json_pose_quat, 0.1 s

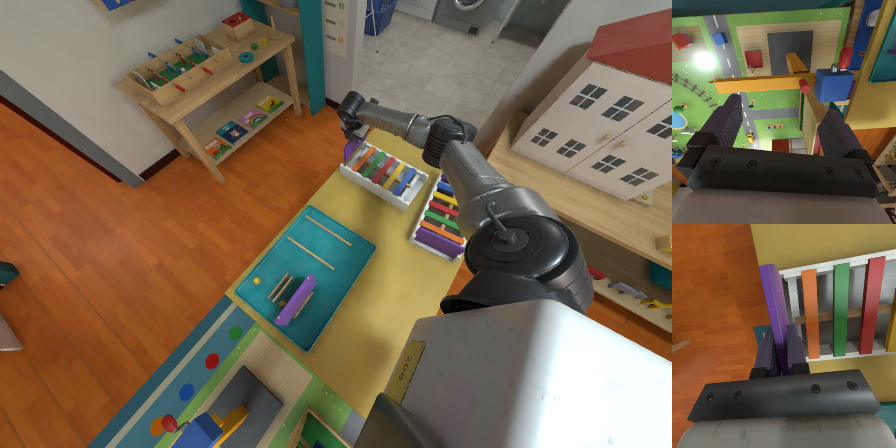R 499 -673 147, -1 -34 -94, -100 4 0, 12. L 349 383 329, 8 -5 -100, -28 -96 2, 94. Base. Head -57 64. Camera 194 -51 795, 24 -36 -90, -84 -55 0
{"right": {"position": [0.499, -0.673, 0.147], "rotation": [0.124, 0.683, -0.710, 0.119], "gripper": 0.012}, "left": {"position": [0.349, 0.383, 0.329], "rotation": [0.018, 0.989, -0.141, 0.045], "gripper": 0.094}, "base": [0.000, 0.000, 0.000], "head": [-0.993, 1.125]}

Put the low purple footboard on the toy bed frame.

{"right": {"position": [0.500, -0.677, 0.137], "rotation": [0.126, 0.673, -0.719, 0.121], "gripper": 0.000}, "head": [-0.991, 1.125]}
